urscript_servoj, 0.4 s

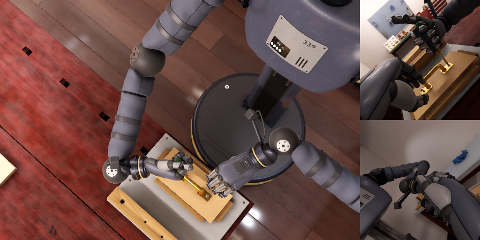R joints 42 15 -51 50 140 -111 -11, 401 -52 157, -97 14 17, 17 98 13, 0, tips 68 94 79, 22 39 70, 5 35 61, -12 34 56, -28 36 55. L joints 36 41 -83 132 -14 -72 73, 412 44 75, 35 -13 -93, -87 33 -37, 20, tips 15 -29 125, 21 -64 125, 4 -64 125, -12 -65 122, -28 -67 110. Torso joints 811. Base. Camera 600 56 1197, -22 -17 -96, -64 77 1
servoj([0.7412, 0.2564, -0.8979, 0.8668, 2.4360, -1.9370, -0.1916]) # right
rq_move(255) # right
set_thumb([0.068, 0.094, 0.079]) # right
set_index([0.022, 0.039, 0.070]) # right
set_middle([0.005, 0.035, 0.061]) # right
set_ring([-0.012, 0.034, 0.056]) # right
set_little([-0.028, 0.036, 0.055]) # right
servoj([0.6355, 0.7182, -1.4483, 2.3062, -0.2522, -1.2503, 1.2782]) # left
rq_move(201) # left
set_thumb([0.015, -0.029, 0.125]) # left
set_index([0.021, -0.064, 0.125]) # left
set_middle([0.004, -0.064, 0.125]) # left
set_ring([-0.012, -0.065, 0.122]) # left
set_little([-0.028, -0.067, 0.110]) # left
set_torso([0.811])
set_base([0.000, 0.000, 0.0000])

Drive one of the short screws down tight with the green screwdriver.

servoj([0.7187, 0.2626, -0.8917, 0.8629, 2.4418, -1.8862, -0.2145]) # right
set_thumb([0.064, 0.096, 0.079]) # right
set_index([0.022, 0.041, 0.066]) # right
set_middle([0.005, 0.038, 0.058]) # right
set_ring([-0.012, 0.036, 0.054]) # right
set_little([-0.028, 0.037, 0.053]) # right
servoj([0.6382, 0.7182, -1.4464, 2.3003, -0.2459, -1.2447, 1.2783]) # left
set_base([0.000, 0.000, 0.0001])
